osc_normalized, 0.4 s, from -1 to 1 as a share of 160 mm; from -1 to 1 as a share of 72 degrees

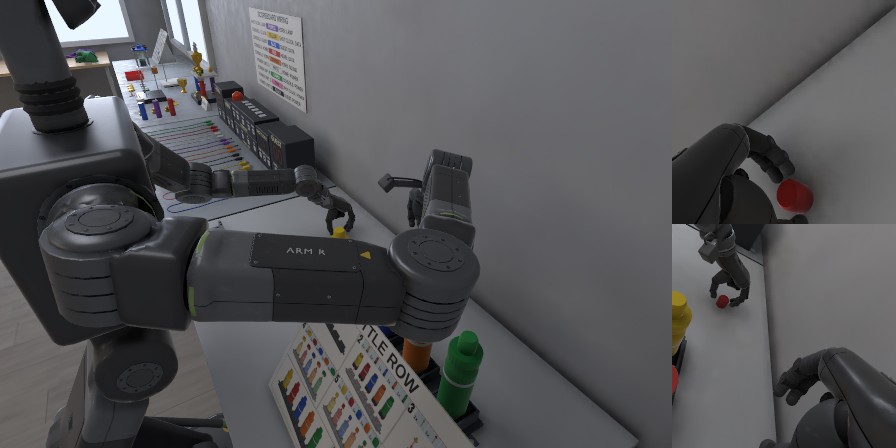R 569 -60 244, 4 0 -100, 47 88 2, 42, tips 15 19 125, 24 75 126, 6 75 125, -10 41 66, -21 39 59. L 565 297 31, -1 0 -100, -100 0 1, 38, tips 15 -19 124, 23 -73 126, 6 -73 125, -10 -40 66, -21 -39 60. Base. Camera 72 -595 732, 39 73 -56, 88 -48 -1

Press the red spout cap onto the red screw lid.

[0.000, 0.000, 0.000, 0.000, 0.000, 0.000, 0.14, 0.000, 0.000, 0.000, 0.000, 0.000, 0.000, 0.000, 0.000, 0.000, 0.000, 0.000, 0.000, 0.000, 0.000, 0.000, 0.001, -0.005, -0.045, 0.000, 0.000, 0.000, 0.50, 0.001, -0.028, 0.000, 0.000, 0.048, 0.000, 0.000, 0.040, 0.000, 0.000, 0.000, 0.000, 0.000, 0.000, 0.000, 0.000, 0.000, 0.000]
